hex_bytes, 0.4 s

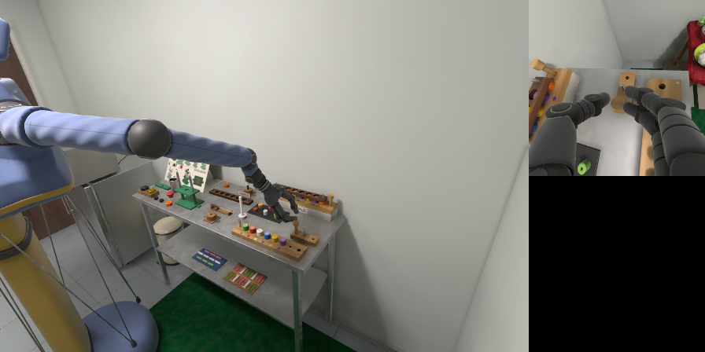R 80 712 1063, 63 77 -8, -46 29 -84, 21, tips 0 -23 177, 15 21 178, -15 21 178. Base. Camera 1702, -3 43 90, 100 8 0

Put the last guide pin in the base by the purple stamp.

89181E9E4800800800DC5800800800800800800800800800800800800
